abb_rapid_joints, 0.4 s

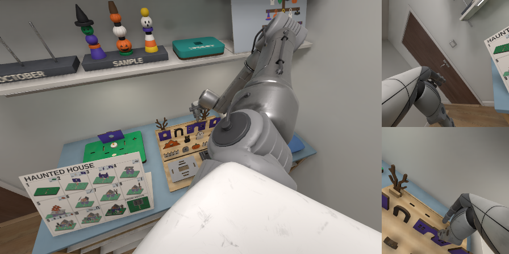R joints 50 102 -114 108 -1 -28 134, 412 -644 950, -3 2 -100, 78 -62 -3, 8, tips 16 33 135, 17 68 136, 7 47 80, -11 43 71. L joints -10 52 -20 132 -7 -49 57, 519 353 1043, 46 0 -89, -89 1 -46, 104, tips 9 10 133, 25 -112 135, 6 -113 135, -11 -113 131. Torso joints 874. Base. Head -58 47. Camera 93 -69 1572, 36 -58 -73, -85 -53 0
T_ROB_R: MoveAbsJ [50.5,102.1,-114.3,107.9,-1.1,-28.3,134.2], vmax, fine, tool0;
T_ROB_R: g_MoveTo 8.1;
T_ROB_R: Set_thumb [15.6,33.1,134.7];
T_ROB_R: Set_index [16.9,67.6,136.0];
T_ROB_R: Set_middle [6.9,47.2,79.9];
T_ROB_R: Set_ring [-10.8,43.2,71.1];
T_ROB_L: MoveAbsJ [-10.3,51.7,-19.8,132.0,-7.4,-49.3,57.3], vmax, fine, tool0;
T_ROB_L: g_MoveTo 103.7;
T_ROB_L: Set_thumb [8.8,9.9,133.1];
T_ROB_L: Set_index [24.9,-112.4,134.9];
T_ROB_L: Set_middle [6.5,-112.6,135.3];
T_ROB_L: Set_ring [-11.3,-113.1,131.3];
Set_torso [873.8];
Set_base [0.0,0.0,0.0];
Set_head [-58.1,47.0];

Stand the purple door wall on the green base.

T_ROB_R: MoveAbsJ [48.0,100.5,-113.5,105.7,-4.4,-27.7,137.9], vmax, fine, tool0;
T_ROB_R: g_MoveTo 8.2;
T_ROB_R: Set_thumb [15.7,33.2,134.7];
T_ROB_R: Set_index [16.8,67.5,136.0];
T_ROB_R: Set_middle [6.6,46.7,80.1];
T_ROB_R: Set_ring [-10.8,43.1,71.1];
T_ROB_L: MoveAbsJ [-10.4,51.7,-19.8,132.1,-7.5,-49.4,57.3], vmax, fine, tool0;
